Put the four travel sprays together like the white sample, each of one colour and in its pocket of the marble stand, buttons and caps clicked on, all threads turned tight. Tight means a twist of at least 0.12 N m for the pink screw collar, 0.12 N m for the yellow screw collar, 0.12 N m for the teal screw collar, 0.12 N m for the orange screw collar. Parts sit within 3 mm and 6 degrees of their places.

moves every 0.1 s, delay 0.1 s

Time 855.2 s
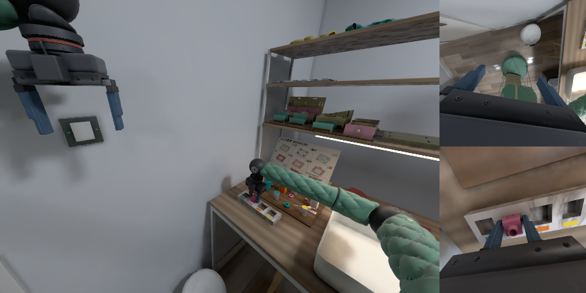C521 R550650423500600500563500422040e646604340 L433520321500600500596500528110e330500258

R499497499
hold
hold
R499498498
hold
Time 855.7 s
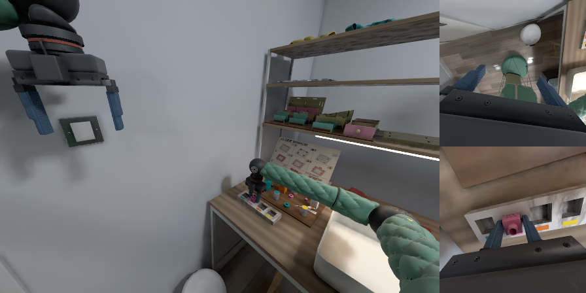C521 R550650422500600500563500422040e646604340 L433520321500600500596500528110e331500258

hold
Re496497505
Re498490506
Re500483507
Re501479507
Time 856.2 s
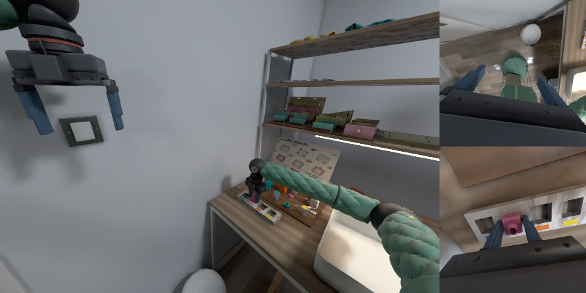C521 R550650422500600500563500422040e646602341 L433520321500600500596500528110e331500258

Re499480508
Re499481507
Re498483507
Re498481507
Re496482508
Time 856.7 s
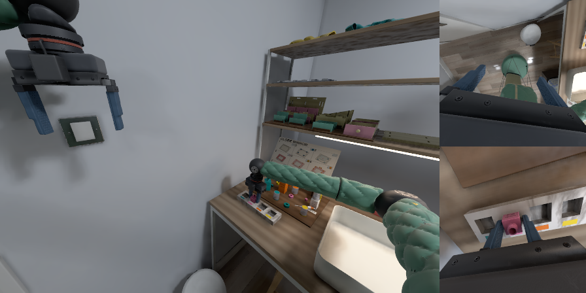C521 R550650422500600500563500422040e649590343 L433520321500600500596500528110e331500258

Re497482507
Re496484507
Re496483507
Re494483508
Re494482508
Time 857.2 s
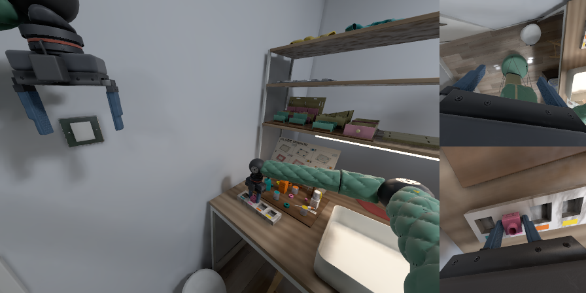C521 R550650422500600500563500422040e649580345 L433520321500600500596500528110e330500258

Re495482507
Re493483508
Re494483507
Re492484508
hold
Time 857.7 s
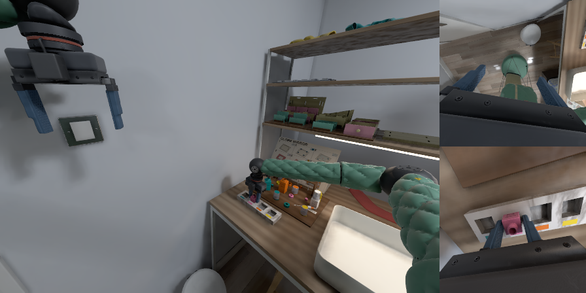C521 R550649422500600500563500422040e648568346 L433519321500600500596500528110e331499258

hold
hold
hold
R499496499
R499486499
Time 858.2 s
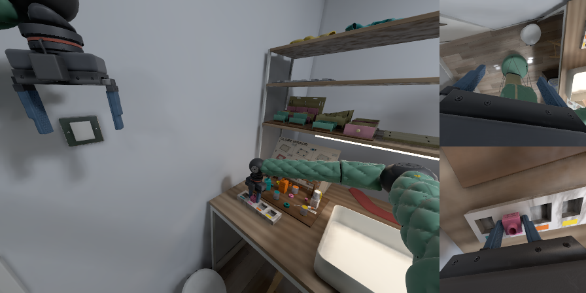C521 R550649422500600500563500422040e648566347 L433520321500600500596500528110e331500258

R502474499500499500500
R514467500500492500500
R528468501500486500507e513490489
R543479502500483500500e518492481
R554490503500484500500e521498478
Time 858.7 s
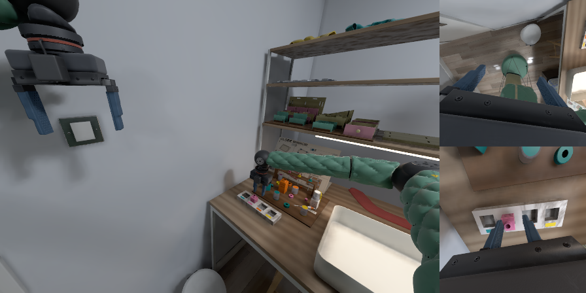C521 R558637423500600500573500432040e653563343 L433520321500600500596500528110e331500258

R560497504500489500500e522503476
R559497505500493500500e519503478
R558497506500496500500e516502480
R559497506500497499500e514501481
R559496508501497499500e511500484
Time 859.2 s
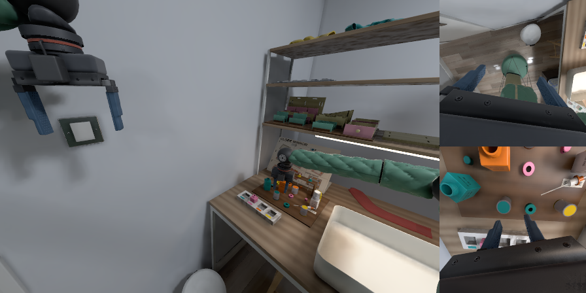C521 R589636426499600499583500445047e665563328 L433520321500600500596500528110e330500258

R559495509501497499500
R559494507501497499500
R559493504501497499500
R559492500500497500500
R559491496500497500500
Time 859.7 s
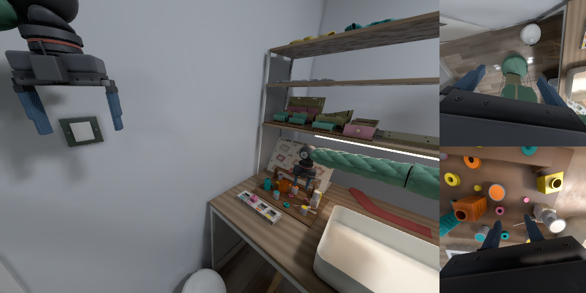C521 R621634430500600500586500450047e673563316 L433520321500600500596500528110e330500258

R554492494500497500500
R547494494500498499500
R530502496
R512509498
R502508499
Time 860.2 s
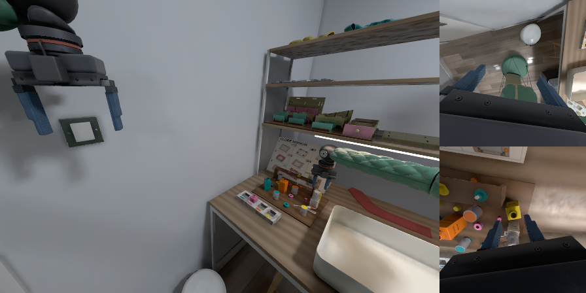C521 R644633429500600500588500453047e678564307 L433520321500600500596500528110e329501258

R500503499
hold
hold
hold
hold
